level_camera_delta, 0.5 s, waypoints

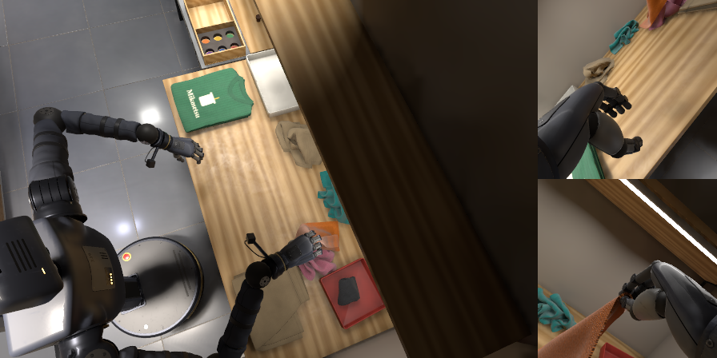R 207 1007 139, 56 77 32, 66 -64 39, 0, tips 17 48 122, 22 59 127, 3 53 125, -12 49 122, -28 55 108. L -232 1214 477, 9 100 -1, -100 9 4, 50, tips 15 -14 124, 21 -79 125, 4 -79 125, -13 -79 122, -28 -81 110. Base. Camera 2136, 7 95 32, 100 -7 0

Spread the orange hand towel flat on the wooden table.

R498498499500500500500t501511495i498484494m501496498r500501500l500500500 L498498500500501500501t500500500i500500500m500500500r500501500l500501500
